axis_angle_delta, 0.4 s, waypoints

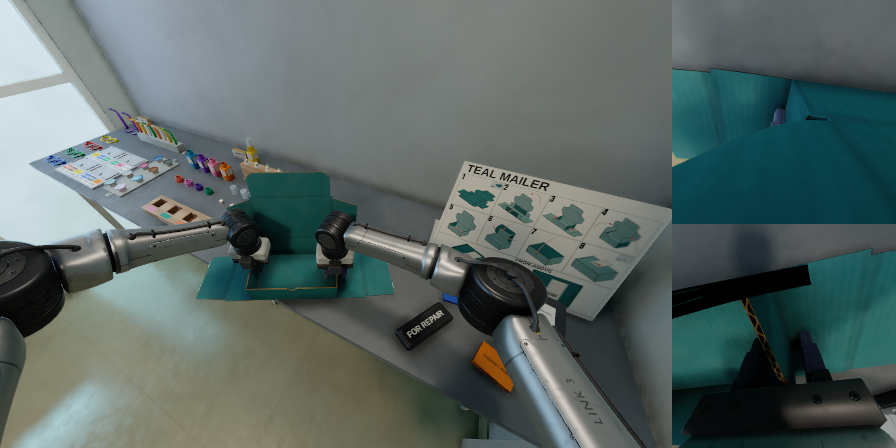R 588 2 782, 0 0 -100, 2 -100 0, 38. L 609 227 783, 7 0 -100, -2 -100 0, 3. Head 0 47. Camera 240 0 1352, 68 0 -73, 0 -100 0

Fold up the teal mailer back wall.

right position: -0.3 0.0 0.1
left position: -0.2 0.2 -0.4; rotation: 0.40 0.78 0.49 0.8; gripper: 0.6
head: 0.2 0.0
